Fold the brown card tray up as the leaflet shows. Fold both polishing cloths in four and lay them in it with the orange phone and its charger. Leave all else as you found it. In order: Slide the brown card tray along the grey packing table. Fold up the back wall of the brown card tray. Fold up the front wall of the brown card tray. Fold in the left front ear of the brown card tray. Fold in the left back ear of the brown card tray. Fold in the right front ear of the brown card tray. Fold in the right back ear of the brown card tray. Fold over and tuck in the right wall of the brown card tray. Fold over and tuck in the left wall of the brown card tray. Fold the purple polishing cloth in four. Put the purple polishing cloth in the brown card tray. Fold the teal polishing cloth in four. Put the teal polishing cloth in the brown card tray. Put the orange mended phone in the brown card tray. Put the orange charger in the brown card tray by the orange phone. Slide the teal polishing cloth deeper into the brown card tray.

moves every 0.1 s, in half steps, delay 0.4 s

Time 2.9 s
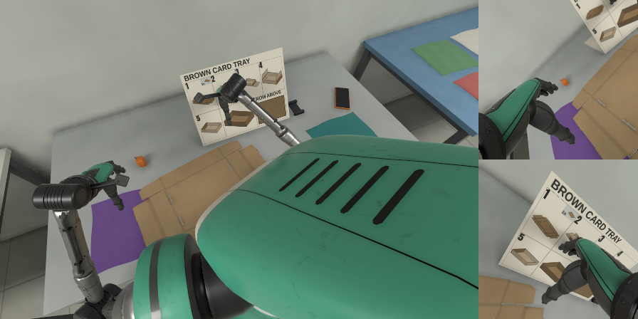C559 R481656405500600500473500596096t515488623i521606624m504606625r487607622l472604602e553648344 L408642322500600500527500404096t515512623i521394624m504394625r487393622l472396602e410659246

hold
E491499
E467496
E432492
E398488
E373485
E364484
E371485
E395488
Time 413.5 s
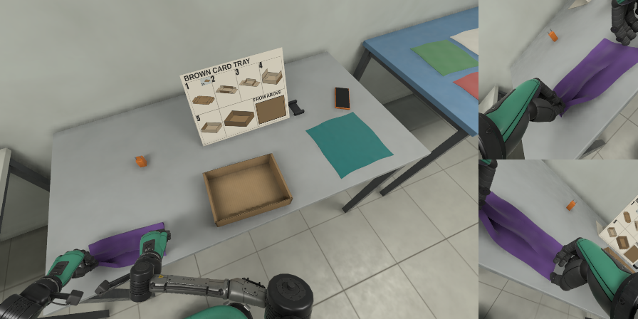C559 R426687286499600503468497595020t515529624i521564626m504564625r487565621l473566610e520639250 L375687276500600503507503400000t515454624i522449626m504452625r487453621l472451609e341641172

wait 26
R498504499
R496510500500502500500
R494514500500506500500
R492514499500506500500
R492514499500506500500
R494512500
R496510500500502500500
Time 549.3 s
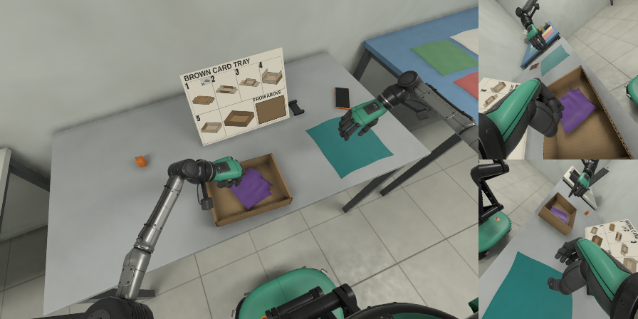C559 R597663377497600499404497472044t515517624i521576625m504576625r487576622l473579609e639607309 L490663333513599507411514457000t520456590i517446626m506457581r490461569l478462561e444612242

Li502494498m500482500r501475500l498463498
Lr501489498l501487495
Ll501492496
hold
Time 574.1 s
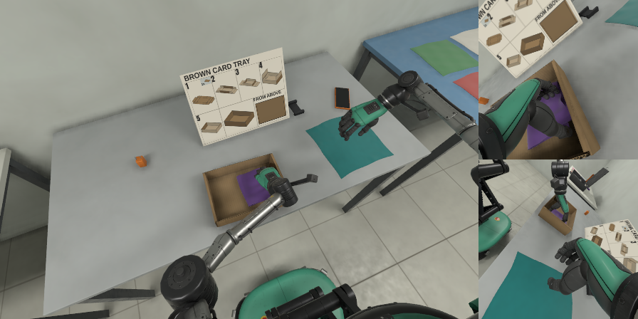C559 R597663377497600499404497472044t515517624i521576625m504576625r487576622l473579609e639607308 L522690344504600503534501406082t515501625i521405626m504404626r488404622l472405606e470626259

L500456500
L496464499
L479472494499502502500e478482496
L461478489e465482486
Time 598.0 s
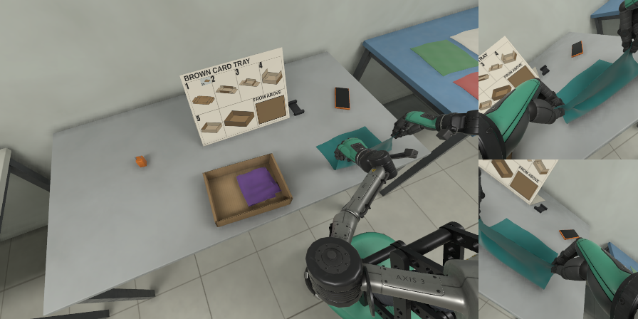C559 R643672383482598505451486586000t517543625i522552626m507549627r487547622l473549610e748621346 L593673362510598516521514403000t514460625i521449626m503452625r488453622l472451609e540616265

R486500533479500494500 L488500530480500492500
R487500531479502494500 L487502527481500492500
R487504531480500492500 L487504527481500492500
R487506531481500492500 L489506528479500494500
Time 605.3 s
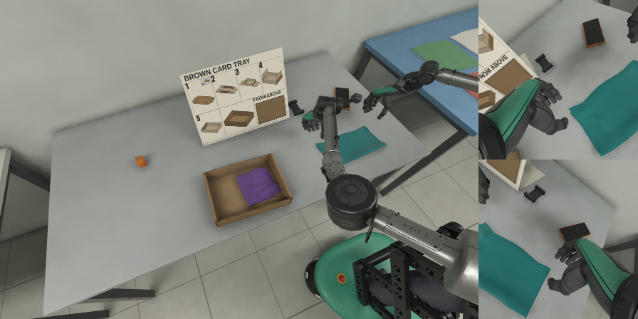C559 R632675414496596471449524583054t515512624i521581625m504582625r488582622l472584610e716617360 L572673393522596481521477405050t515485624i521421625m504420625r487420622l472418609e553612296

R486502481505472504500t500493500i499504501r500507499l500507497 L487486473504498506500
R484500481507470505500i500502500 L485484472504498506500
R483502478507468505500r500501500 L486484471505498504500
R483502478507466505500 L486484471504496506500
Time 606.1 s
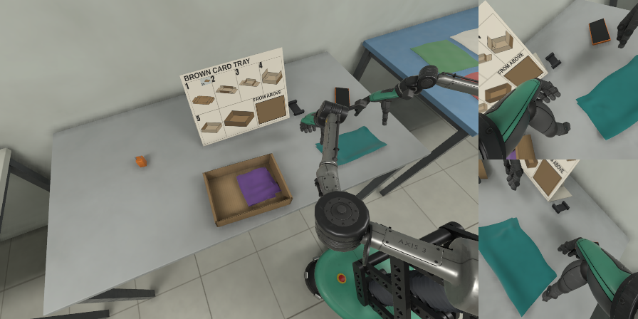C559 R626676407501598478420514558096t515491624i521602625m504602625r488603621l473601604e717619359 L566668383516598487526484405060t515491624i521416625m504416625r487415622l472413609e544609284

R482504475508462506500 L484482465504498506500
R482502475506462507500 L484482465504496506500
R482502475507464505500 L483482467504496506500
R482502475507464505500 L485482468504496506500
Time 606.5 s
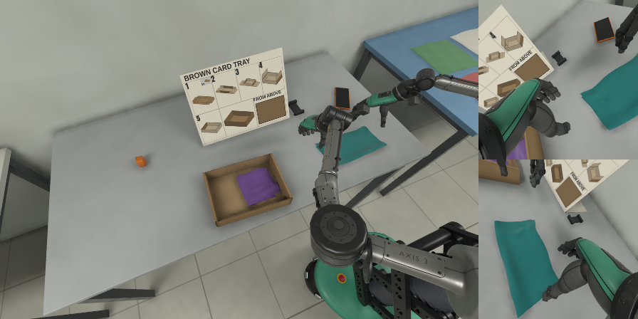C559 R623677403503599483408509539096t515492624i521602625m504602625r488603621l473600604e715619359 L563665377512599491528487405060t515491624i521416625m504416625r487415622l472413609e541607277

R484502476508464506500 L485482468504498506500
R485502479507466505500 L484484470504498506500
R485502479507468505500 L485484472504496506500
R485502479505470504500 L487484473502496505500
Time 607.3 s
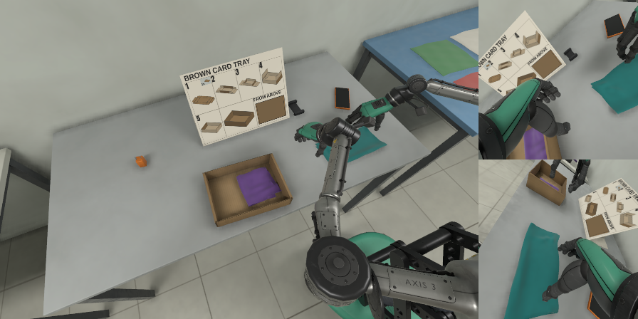C559 R616678394501600495400501490096t515492624i521602625m504602625r488603621l473600604e710622358 L557658365504600497534496406060t515491624i521416625m504416625r487415622l472413609e536603262

R493504486504482502500t500498499i500502499m500502500r500502500l499503499 L493492484
R492514493502488501500 L496494490501500503500
R493528497
R494536498t500499500e489506495
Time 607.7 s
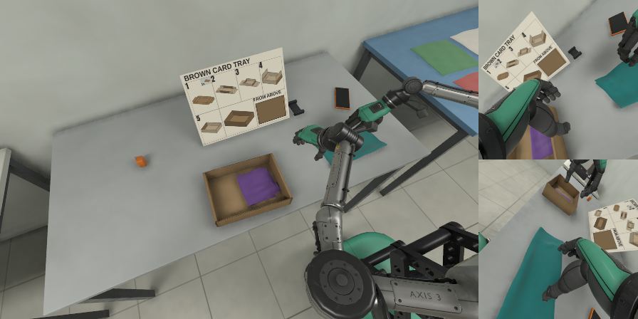C559 R614678391499600498404498472096t515492624i521602625m504602625r488603621l473600604e707623357 L554656360501600500535499406060t515491624i521416625m504416625r487415622l472413609e535601257

R496534498
R496520498
hold
hold
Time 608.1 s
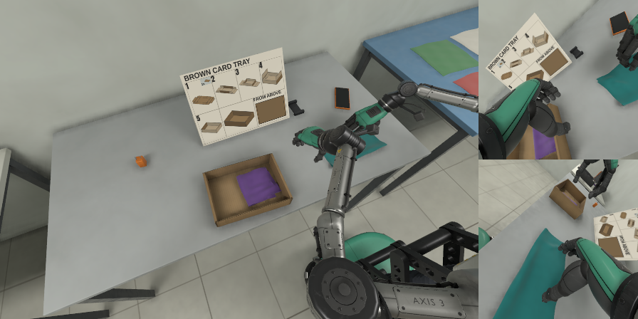C559 R612684390499600499406498467096t515489623i521604624m504604625r488605621l472603603e704624357 L554655359500600500535500406060t515491624i521416625m504416625r487415622l472413609e535600255

hold
hold
hold
R500498500
L500500500
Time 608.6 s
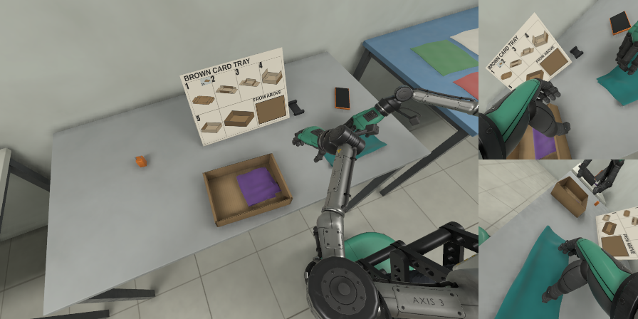C559 R612686389499600499405498467096t515490624i521604624m504604625r488605621l472603603e703625356 L554655359500600500535500406060t515491624i521416625m504416625r487415622l472413609e535600255

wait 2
R500506500
R499514502
R499520502
R499522502
R500524500
R500526500
R500522500
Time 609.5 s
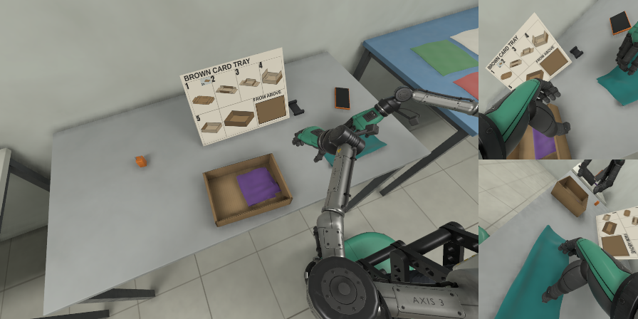C559 R612688390499600499406498467096t515490624i521604624m504604625r488605621l472603603e702625356 L554655359500600500535500406060t515491624i521416625m504416625r487415622l472413609e535600255

R502518501
R500510500
hold
hold
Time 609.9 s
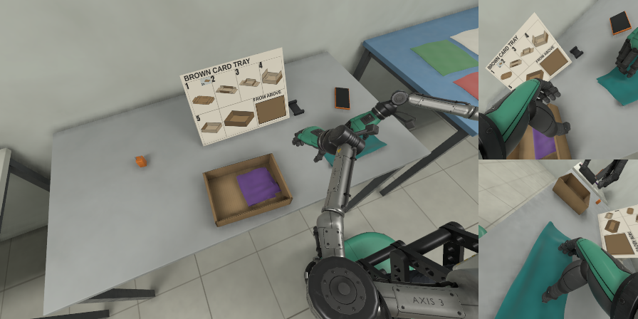C559 R611693390499600499405498467096t515490624i521604624m504604625r488605621l472603603e700627354 L554655359500600500535500406060t515491624i521416625m504416625r487415622l472413609e535600255

hold
R504502502500506500500
R506502502500510500500
R510502502500514500500
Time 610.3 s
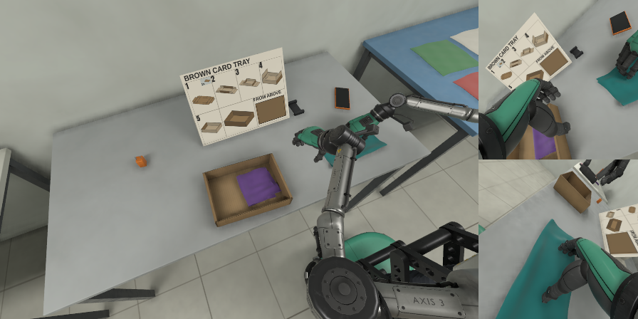C559 R611694390498600499405498467096t515489623i521604624m504604625r488605621l472603603e700627354 L554655359500600500535500406060t515491624i521416625m504416625r487415622l472413609e535600255

R510502502500514500500
R512502503500516500500
R512502503500516500500
R513502505501518498500
R513502505500520500500
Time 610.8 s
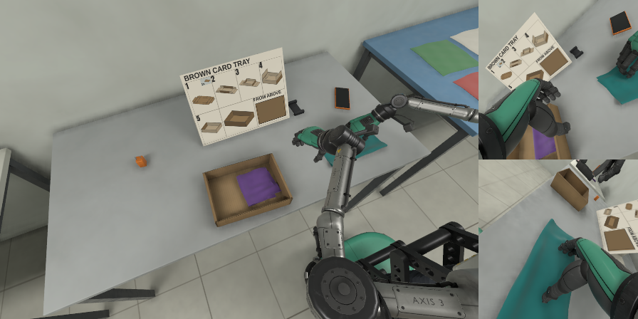C559 R613694390498600499403498474096t515489624i521604624m504605625r488605621l472603603e704628354 L554655359500600500535500406060t515491624i521416625m504416625r487415622l472413609e535600255

R514502503500520500500m499500501
R516502504500520500500
R516502504500522500500
R517502505500524500500t501500500m499498500e527496502
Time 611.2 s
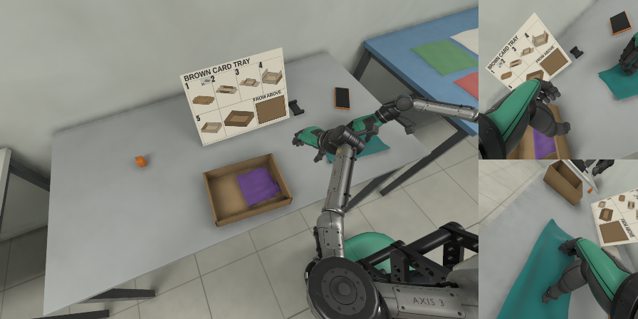C559 R615694391498600500401498486096t515489624i521604624m504605625r488605621l472603603e708629354 L554655359500600500535500406060t515491624i521416625m504416625r487415622l472413609e535600255

R516502504500524500500
R517502505500524500500m500498500
R517502505498524499500
R517502505500526500500
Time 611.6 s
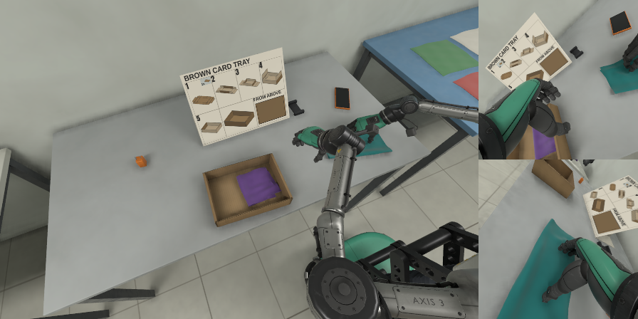C559 R617694392498600500400498500096t515490624i521604624m504606626r488605621l472603603e714629354 L554655359500600500535500406060t515491624i521416625m504416625r487415622l472413609e535600255

R517502505500526500500t500499500
R516502502500526500500
R517502505500526500500
R517502505501526498500
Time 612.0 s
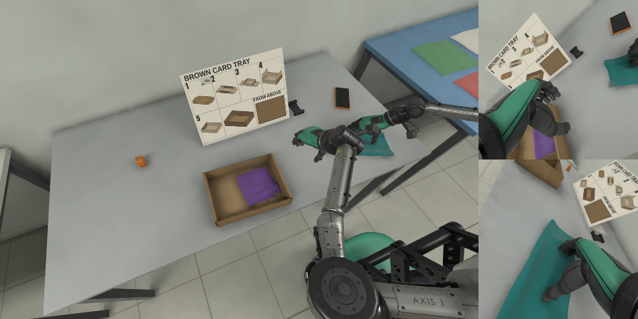C559 R620694393498600500401498517096t515490624i521604624m504604625r488605621l472603603e719628353 L554655359500600500535500406060t515491624i521416625m504416625r487415622l472413609e535600255

R519502506501526498500
R517502505500528500500m500499500
R517502505500528500500
R517502505498528499500
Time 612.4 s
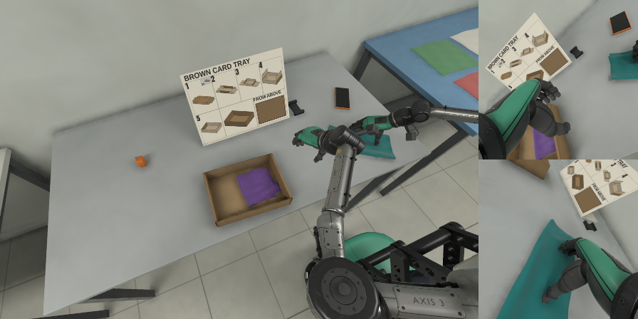C559 R624694394498600501406498535096t515489623i521604624m504604625r488605621l472603603e723629352 L554655359500600500535500406060t515491624i521416625m504416625r487415622l472413609e535600255

R517502505500526500500t501500500
R517504505500526500500
R517502505501526498500
R517502505501526498500
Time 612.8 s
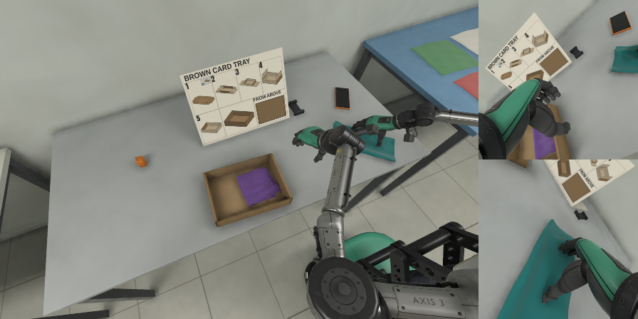C559 R628694395498600501416498554096t515489623i521604624m504604625r488605621l472603603e726631350 L554655359500600500535500406060t515491624i521416625m504416625r487415622l472413609e535600255

R517502505500526500500t500501500
R517504505500526500500
R517504505500526500500
R516504504500524500500
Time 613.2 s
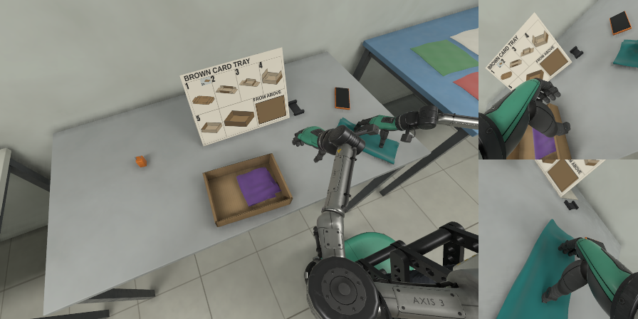C559 R630694396498600501425498566096t516489623i521604624m504604625r488605621l472603603e728633348 L554655359500600500535500406060t515491624i521416625m504416625r487415622l472413609e535600255

R516504502501524498500m501500500e502504496
R516502502501524498500
R516502504500522500500m500500501
R515504506500522500500t499500499
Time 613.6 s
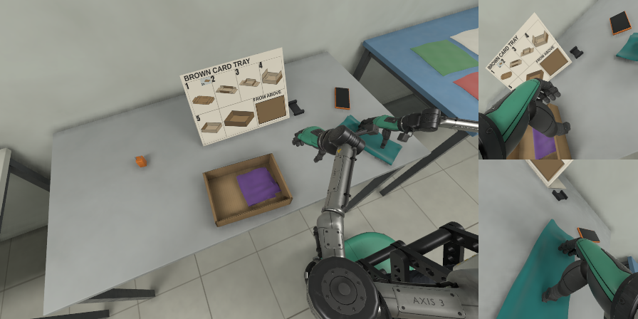C559 R634694397498600501440498580096t516490623i521604624m504604625r488605621l472603603e729635346 L554655359500600500535500406060t515491624i521416625m504416625r487415622l472413609e535600255

R514504503500520500500
R514504503500520500500
R514502503498518499500t500501500m499498500
R512502503499518497500t500503501
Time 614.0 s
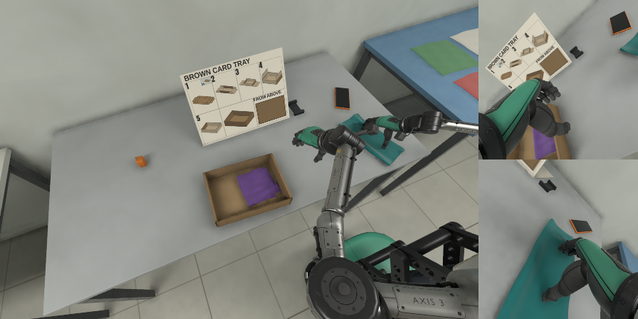C559 R637694397499600502452498587096t516490623i521604624m505605625r488605621l472603603e729636345 L554655359500600500535500406060t515491624i521416625m504416625r487415622l472413609e535600255

R510502502499516497500t500504501
R510502502500516500500t500502501
R509502504500514500500
R507502503498512499500t501501500
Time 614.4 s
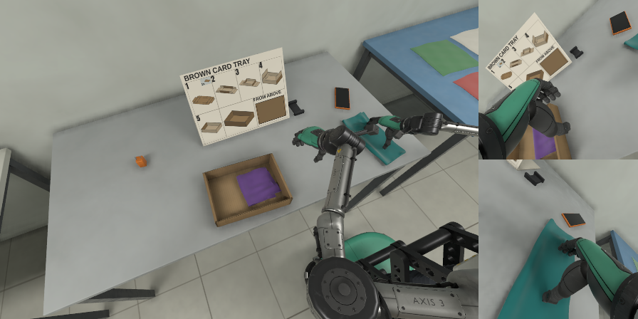C559 R640694398499600502465498594096t515491623i521604624m504605625r488605621l472603603e729637344 L554655359500600500535500406060t515491624i521416625m504416625r487415622l472413609e535600255

R506504502498508499500t501502500m499499500
hold
hold
hold
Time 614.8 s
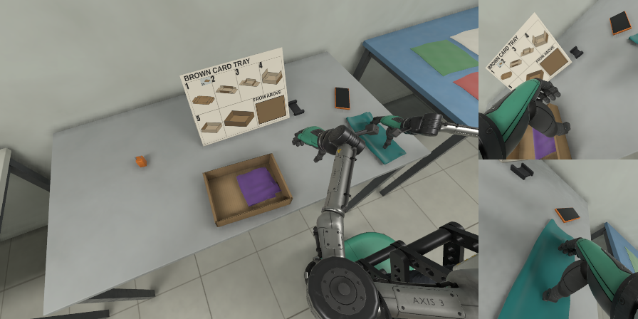C559 R641694399499600502474498597096t515492623i521604624m504604625r488605621l472603603e728638343 L554655359500600500535500406060t515491624i521416625m504416625r487415622l472413609e535600255

Rm500499500
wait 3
Rt500501501
hold
Rt499503502i500499501m500494501r500497500l501497502
R504502495t499500500i500501500m500500501r500501500l500501500
R506504490t499499499i500502500m500502501r500503500l500502499
R509504484m500504500
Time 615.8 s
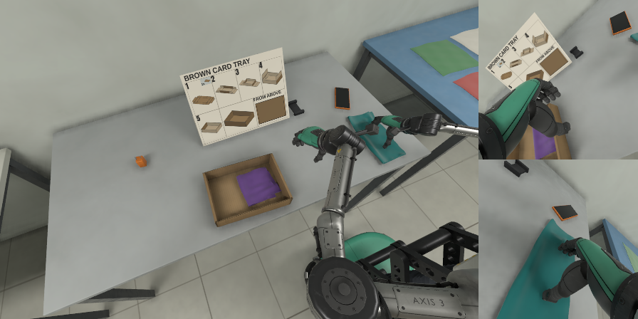C559 R641694399499600502476498597096t516493623i521604624m504604625r488605621l472603603e728638343 L554655359500600500535500406060t515491624i521416625m504416625r487415622l472413609e535600255

R510504480501498498500m500503500r500501500
R512504477t500499500
R510504476
R511502474t501500500m500499500
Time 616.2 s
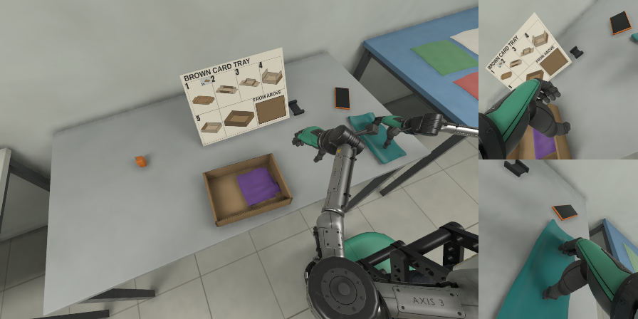C559 R642694398499600502476498597096t515493624i521605624m504605626r488607621l472603603e729638343 L554655359500600500535500406060t515491624i521416625m504416625r487415622l472413609e535600255

R512504475
R512504475m500498500
R512504477500498500500
R511504479
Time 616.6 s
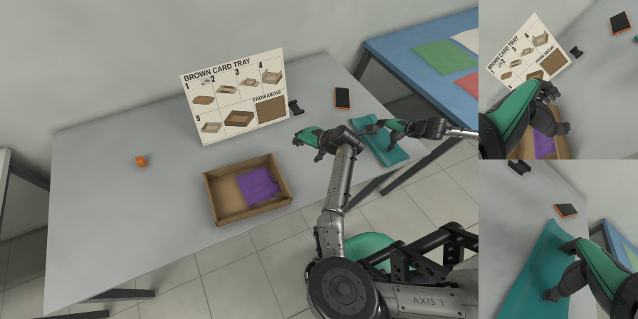C559 R644694393499600502475498597096t515492623i521604625m504608626r488607621l472605602e732638341 L554655359500600500535500406060t515491624i521416625m504416625r487415622l472413609e535600255

R508504480
R505504487
R503504493
hold
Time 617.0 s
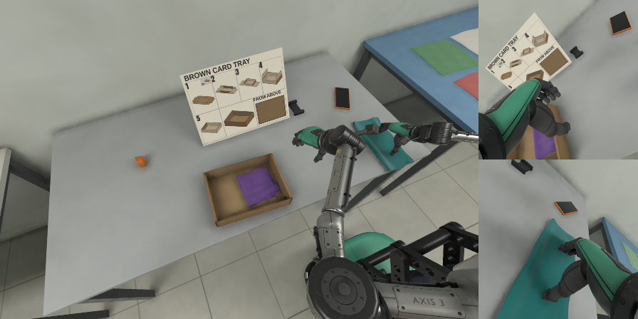C559 R646694388499600502475498597096t516493623i521604625m504607625r488607621l472605602e736639339 L554655359500600500535500406060t515491624i521416625m504416625r487415622l472413609e535600255

Rm501498500
hold
hold
Rm500499500
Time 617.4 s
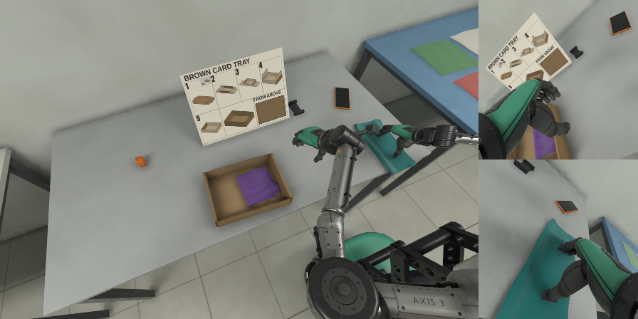C559 R647694386499600502475498597096t516492623i521604625m504607625r488607621l472605602e737639339 L554655359500600500535500406060t515491624i521416625m504416625r487415622l472413609e535600255

hold
hold
hold
Rm499500500
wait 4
R502504494
R505502489e506494502
R505496489
R502486494500498500500m500500501
R501478498502498501500t500499500
R501472498502498501500t499496500
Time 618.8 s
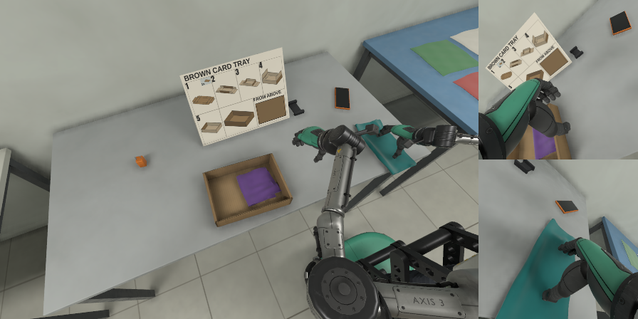C559 R647694385499600502475498597096t516492623i521604625m504606625r488607621l472605602e737638339 L554655359500600500535500406060t515491624i521416625m504416625r487415622l472413609e535600255

R499474497502498501500
R502478496504498500500t499508501i500497500m500497499r500497500l500498501
R507486483510498502500t500515501i500492500m500492499r500491500l501494503
R511492468517496505500i500489500m500489499r500488500l501492504
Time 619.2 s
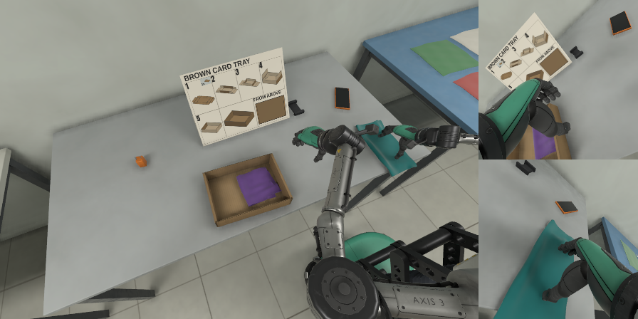C559 R648691385499600502474497596096t516492623i521604625m504606626r488607621l472605602e738637339 L554655359500600500535500406060t515491624i521416625m504416625r487415622l472413609e535600255

R515496452523496507500t500504500m500488500r500488500
R519496443529494510500t500505500i500501500m500498500r500494500l500494503
R522496436532494511500t500518500i500494501m500495501r500495500l500495502
R520496435534494512500t500501500i500496500m500496500l500501500
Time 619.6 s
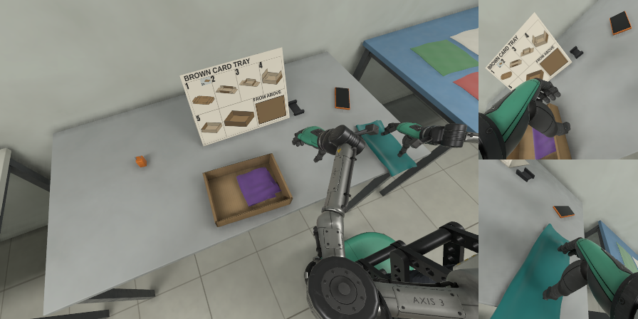C559 R648687383498600507472492596084t515500624i521597626m504601625r488601622l472601604e742636338 L554655359500600500535500406060t515491624i521416625m504416625r487415622l472413609e535600255

R519498437532494511500t500508500i500494500r500498500l500498501
R519498439532494511500t500491500i500500499e531498467
R518498447529494510500
R516502457525496508500t500496500i500499500m500497501r500497500
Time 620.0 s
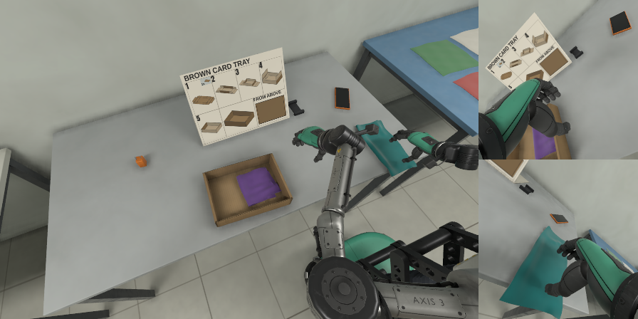C559 R652686370489595530470468590062t515513625i521589626m504591625r488590621l473593608e750637330 L554655359500600500535500406060t515491624i521416625m504416625r487415622l472413609e535600255

R511526474525498508500t500504499i500499500m500499500l500497501
R505554487529500510500t501514499i500495500m500497500l500497501
R501568492530500512500t500501500i500499500m500499500
R500564494528500511500t500496500m500499500
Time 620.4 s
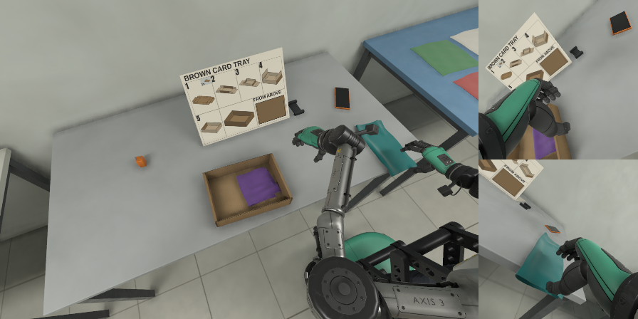C559 R655685361482587546470450581068t515506625i521589625m504589625r488590621l472592608e755636324 L554655359500600500535500406060t515491624i521416625m504416625r487415622l472413609e535600255

R498540504517498507500i500501500
R493516517
R489500526502500501500
R490500530e489500515
